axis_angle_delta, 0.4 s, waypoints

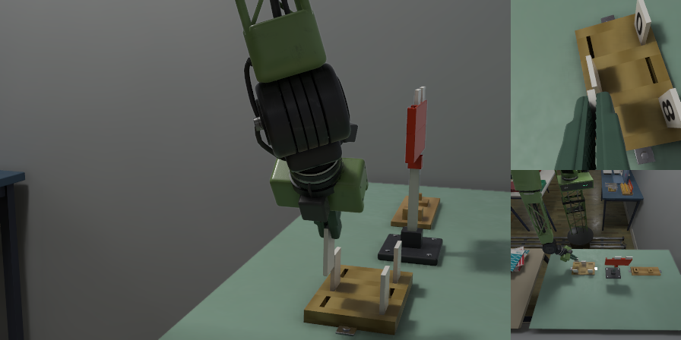R 896 -123 109, 20 62 -76, 95 -30 0, 4. Base. Camera 825 -1015 365, -4 98 -18, 100 4 0

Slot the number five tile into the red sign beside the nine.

position: 5.2 7.1 11.7; rotation: 0.25 0.00 0.97 0.1; gripper: 0.0
base: 0.0 0.0 0.0
